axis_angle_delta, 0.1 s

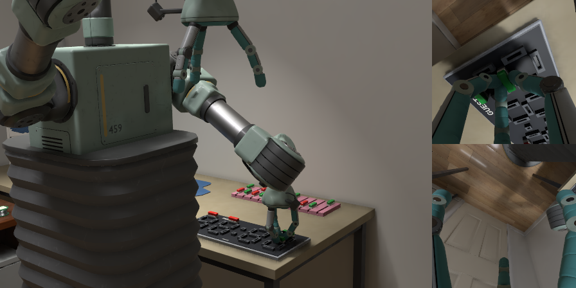R 382 -66 507, 0 0 -100, 0 100 0, 142, tips 0 -82 147, 71 41 147, -71 41 147. L 222 410 36, 0 0 -100, -4 -100 0, 8, tips 0 15 146, 6 -8 145, -6 -9 143. Base. Camera 948 -781 590, -60 77 -21, 79 61 -3

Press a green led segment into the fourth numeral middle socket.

right position: 0.0 0.0 0.0
left position: 0.0 0.0 0.2; gripper: 1.1; thumb: 0.0 0.2 -0.1; index: 0.2 -0.1 -0.1; middle: -0.2 -0.1 -0.1
base: 0.0 0.0 0.0
